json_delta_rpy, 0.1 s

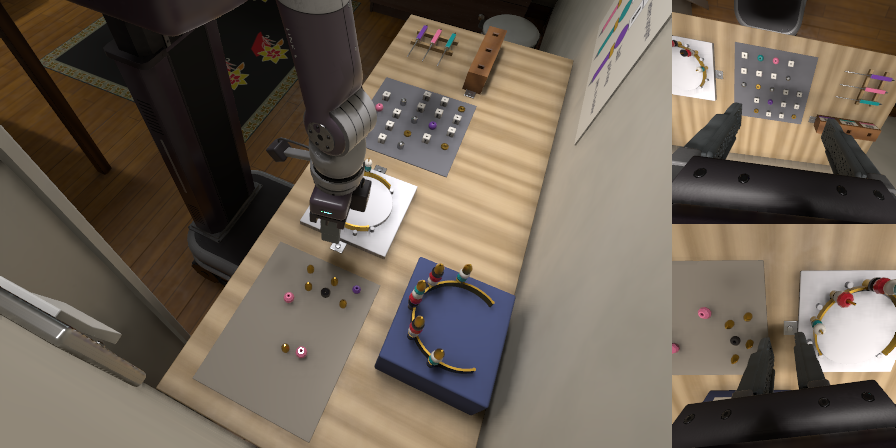R 376 -255 859, -1 0 -100, -19 98 0, 27. L 345 136 1062, 0 0 -100, 0 100 0, 94. Base. Camera 518 -566 1398, -22 49 -84, 90 44 3

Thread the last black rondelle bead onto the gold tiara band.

{"right": {"position": {"x": 3.1, "y": -12.0, "z": -4.4}, "rotation": {"roll": 0.0, "pitch": -0.1, "yaw": 3.8}}}
